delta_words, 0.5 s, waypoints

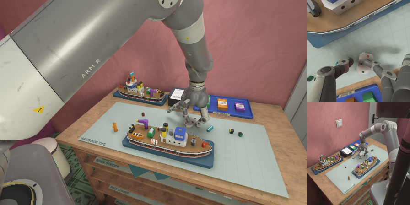R 158 462 562, 0 100 0, -67 0 74, 29, tips 0 -27 176, 30 125 157, 0 25 178, -30 124 157. Base. Camera 505, -3 53 85, 100 5 0

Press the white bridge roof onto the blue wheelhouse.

R left 15 down 3 near 10 tipaway 0 open 1t500499500i500500500m500501500r500500500 B500500500
